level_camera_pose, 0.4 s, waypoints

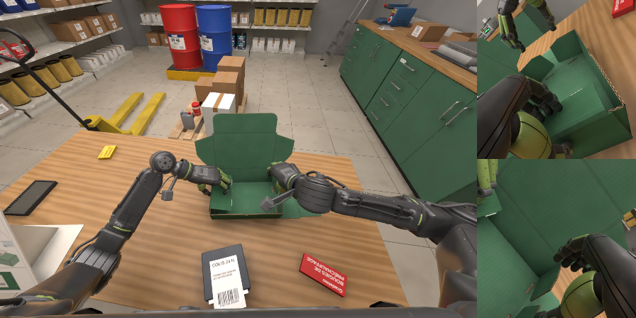R 129 484 317, 6 97 22, -30 -19 93, 73, tips 15 2 125, 21 90 125, 4 90 126, -12 91 122, -27 89 109. L -78 538 320, 21 98 2, -97 21 -10, 44, tips 13 -17 124, 21 -74 125, 3 -78 125, -13 -73 122, -27 -74 110. Base. Head -1 48. Camera 1413, 0 74 67, 100 0 0
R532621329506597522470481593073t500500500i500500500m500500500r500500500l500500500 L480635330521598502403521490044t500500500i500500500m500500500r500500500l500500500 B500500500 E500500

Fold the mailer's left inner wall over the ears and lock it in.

R534620326502599514497487599073t500499500l499503499 L480636329520598501402520491029t502493499i500502499m501502500r500502500 B500500501
